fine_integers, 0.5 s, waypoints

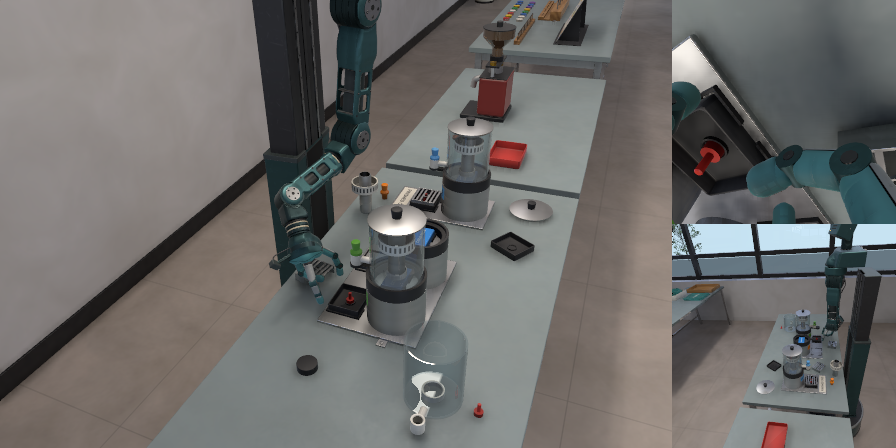R 77 -331 46, 27 2 -96, -45 89 -11, 85, tips 0 -69 152, -13 -8 126, -60 34 153. Base. Camera 632 -1422 1008, -35 77 -54, 92 38 -5
7749,-33149,4567,-6885,27889,-721,8519,0,-6857,15247,-1311,-757,12622,-5975,3450,15273,0,0,0

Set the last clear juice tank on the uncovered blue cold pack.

8588,-32825,9378,-7493,27732,-632,11216,0,-6879,15257,5392,3118,15393,-5958,3425,15280,-5,0,2
